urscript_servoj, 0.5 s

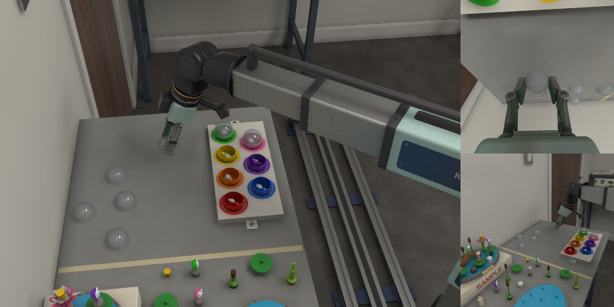R joints 81 87 131 132 14 -72 -43, 219 -765 62, 26 -23 -94, 66 75 0, 42. Torso joints 624. Base. Camera 720 -101 861, -51 -48 -72, -68 73 0
servoj([1.4198, 1.5163, 0.131, 0.132, 0.2405, -1.2521, -0.7483])
rq_move(143)
set_torso([0.624])
set_base([0.000, 0.000, 0.0000])

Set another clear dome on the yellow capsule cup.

servoj([1.5309, 1.5144, 0.079, 0.080, 0.2653, -1.2817, -0.8609])
rq_move(159)
set_base([0.000, 0.000, -0.0001])
